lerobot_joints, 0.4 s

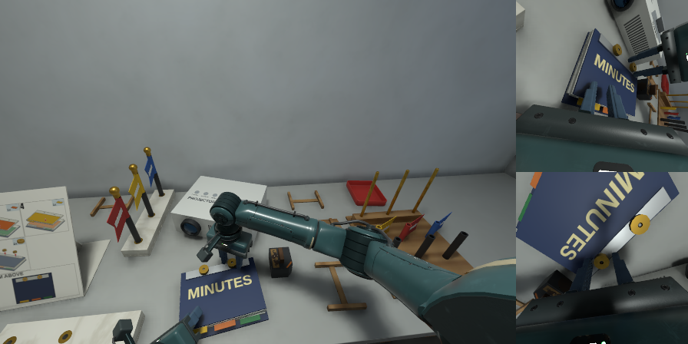R joints 48 21 -61 84 50 -95 93, 479 -98 49, 1 1 -100, 67 74 1, 36. L joints 67 32 -125 120 -18 -61 -31, 376 25 50, 68 -46 -57, -5 -81 59, 19. Torso joints 438. Base. Head -22 34. Camera 111 -33 605, 77 -31 -56, -37 -93 0
{"right_j1.pos": 48.1, "right_j2.pos": 20.9, "right_j3.pos": -60.8, "right_j4.pos": 84.2, "right_j5.pos": 50.1, "right_j6.pos": -94.5, "right_j7.pos": 93.5, "right_grip.pos": 33, "left_j1.pos": 66.5, "left_j2.pos": 31.8, "left_j3.pos": -125.4, "left_j4.pos": 120.0, "left_j5.pos": -18.4, "left_j6.pos": -61.2, "left_j7.pos": -31.1, "left_grip.pos": 17, "t1.pos": 437.7, "forward.pos": 0.0, "left.pos": 0.0, "turn_left.pos": 0.0, "pan.pos": -21.7, "tilt.pos": 34.0}

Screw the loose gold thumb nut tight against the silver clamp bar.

{"right_j1.pos": 53.6, "right_j2.pos": 23.2, "right_j3.pos": -68.9, "right_j4.pos": 84.0, "right_j5.pos": 56.6, "right_j6.pos": -90.2, "right_j7.pos": 48.0, "right_grip.pos": 33, "left_j1.pos": 66.5, "left_j2.pos": 31.8, "left_j3.pos": -125.5, "left_j4.pos": 119.7, "left_j5.pos": -17.8, "left_j6.pos": -61.0, "left_j7.pos": -31.1, "left_grip.pos": 19, "t1.pos": 436.6, "forward.pos": 0.0, "left.pos": 0.1, "turn_left.pos": 0.0, "pan.pos": -21.6, "tilt.pos": 34.0}
